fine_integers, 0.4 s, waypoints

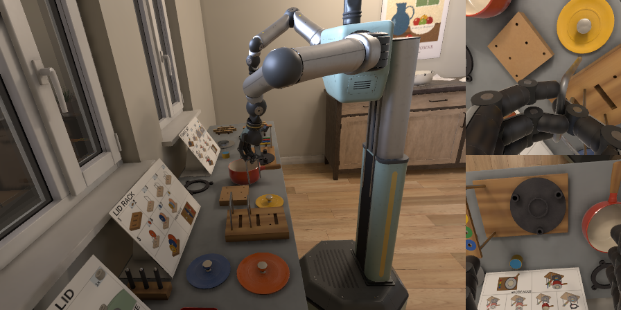R 439 -370 377, 0 0 -100, 0 100 0, 126, tips 0 -75 145, 23 74 147, 0 74 147, -23 74 147. L 478 122 248, 20 -18 -96, -69 67 -27, 0, tips 0 18 144, 23 6 135, 0 13 119, -23 6 135. Base. Camera 413 1145 686, 12 -92 -37, -99 -8 -11
43941,-37049,37678,2,-31398,-34,12610,0,-7531,14509,2303,7363,14674,0,7363,14674,-2303,7364,14674,47783,12214,24824,-11762,27622,-3679,0,0,1804,14385,2303,599,13540,0,1323,11877,-2303,625,13480,0,0,0

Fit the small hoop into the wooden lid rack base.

43928,-37032,37651,0,-31393,-17,12610,0,-7528,14510,2303,7360,14675,0,7360,14675,-2303,7360,14675,44214,18422,24067,-15439,25064,-3464,22,0,-188,13448,2303,1183,13140,0,1773,11928,-2303,1281,13011,1,-9,-3
